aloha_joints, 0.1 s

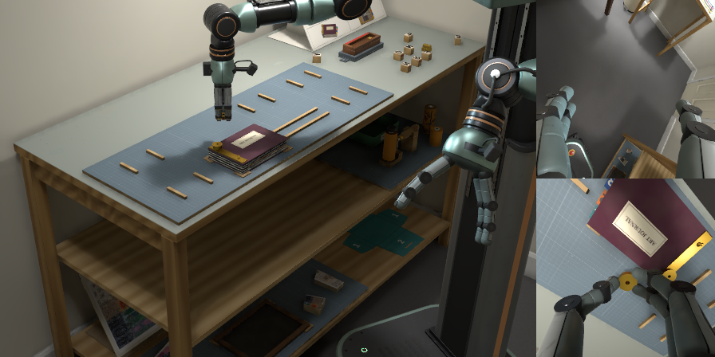R joints 5 24 83 24 -89 -71, 443 -393 103, 0 0 -100, 38 93 0, 14, tips 0 -16 145, 12 16 146, -12 15 146. L joints -40 70 138 7 -70 -143, 379 409 282, 55 31 -77, 80 -44 40, 126, tips 0 75 145, 12 -74 147, -12 -74 147. Torso joints 930. Base. Camera 1074 1240 1008, -36 -77 -53, -91 41 1
[-0.699, 1.227, 2.414, 0.124, -1.226, -2.501, 1.00, 0.000, 0.075, 0.145, 0.012, -0.074, 0.147, -0.012, -0.074, 0.147, 0.095, 0.413, 1.449, 0.413, -1.557, -1.235, 0.11, 0.000, -0.016, 0.145, 0.012, 0.016, 0.146, -0.012, 0.015, 0.146, 0.930, 0.000, 0.000, 0.000]

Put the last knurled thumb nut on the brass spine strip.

[-0.700, 1.229, 2.414, 0.124, -1.225, -2.499, 1.00, 0.000, 0.075, 0.145, 0.012, -0.074, 0.147, -0.012, -0.074, 0.147, 0.099, 0.342, 1.477, 0.339, -1.584, -1.602, 0.00, 0.000, -0.005, 0.140, 0.012, 0.007, 0.143, -0.012, 0.008, 0.143, 0.930, 0.000, 0.000, 0.000]
